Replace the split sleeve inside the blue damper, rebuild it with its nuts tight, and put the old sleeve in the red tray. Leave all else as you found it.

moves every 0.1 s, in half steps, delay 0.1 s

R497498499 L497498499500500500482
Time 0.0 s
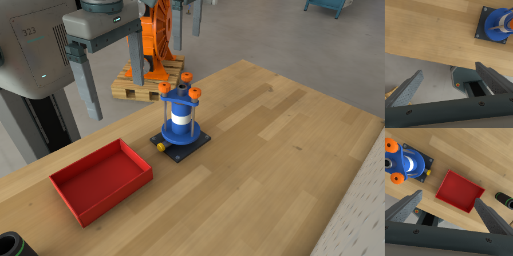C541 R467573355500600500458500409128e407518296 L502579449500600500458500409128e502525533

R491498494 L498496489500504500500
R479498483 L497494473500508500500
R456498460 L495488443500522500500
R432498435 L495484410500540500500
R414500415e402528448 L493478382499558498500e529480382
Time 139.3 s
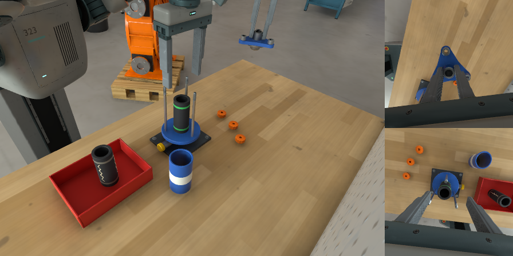C541 R499576382500600500430500429088e437514324 L555567435500600500597500475027e507518504

R500522367
R500550377
R497574389
R497594410
R498608432e488562457
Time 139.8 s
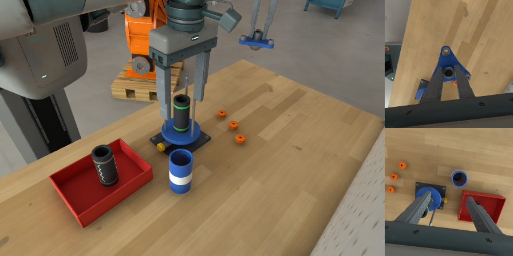C541 R500581356500600500430500429088e428521310 L555567435500600500597500475027e507518504

R498602458499500498500
R497580478
R497548492
R497522499
hold
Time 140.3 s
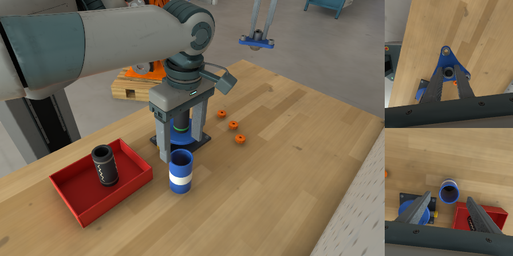C541 R500601346500600500430500429088e427532303 L555567435500600500597500475027e507518504

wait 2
R497498499
hold
R497502499500500500490
R497514499
R497532499
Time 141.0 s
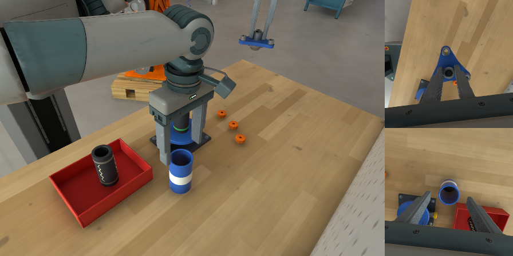C541 R500602346500600500430500429086e427532303 L555567435500600500597500475027e507518504

R497554499
R497566499
R496560501
R496544501
R496524501
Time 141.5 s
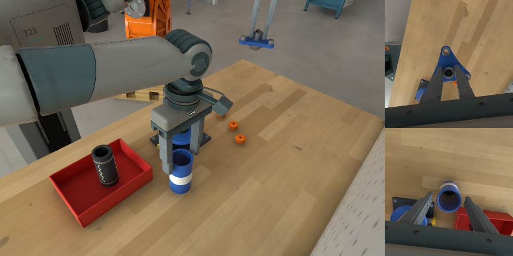C541 R500613346500600500430500429078e428538302 L555567435500600500597500475027e507518504

hold
R497502499
hold
R497498499500500500460
R497498499500500500460
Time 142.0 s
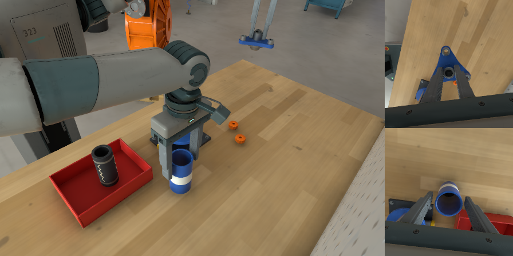C541 R500616346500600500430500429078e428540301 L555567435500600500597500475027e507518504

R497498499500500500460
R497498499500500500490
R497498499502500499490
R497498499500500500490
Re502496503
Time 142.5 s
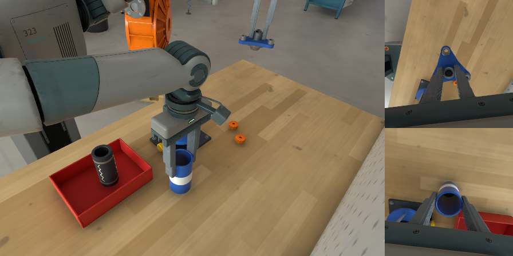C541 R500616346500600500430500429058e428540301 L555567435500600500597500475027e507518504

hold
hold
hold
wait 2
R497482499
R498462501
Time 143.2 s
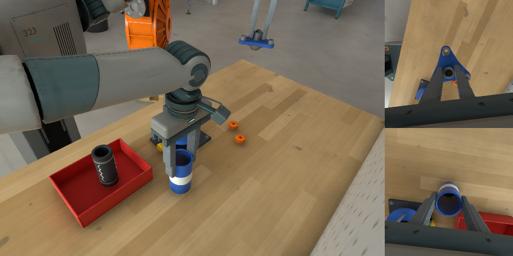C541 R500616346500600500430500429058e428539301 L555567435500600500597500475027e507518504

R498424504
R497390507
R496364512
R495358518e496434527
R496358527e501432533
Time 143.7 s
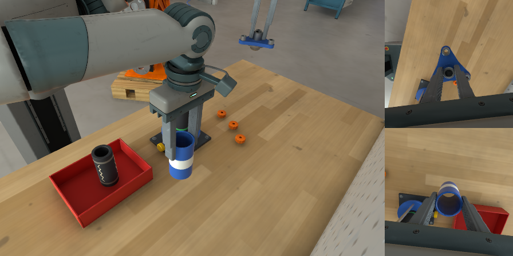C541 R500598347499600500430500429058e427532303 L555567435500600500597500475027e507518504

R496362534e505432540
R497366545e510434547
R497370553e511436553
R496374565e516440559
R494380574e517440565
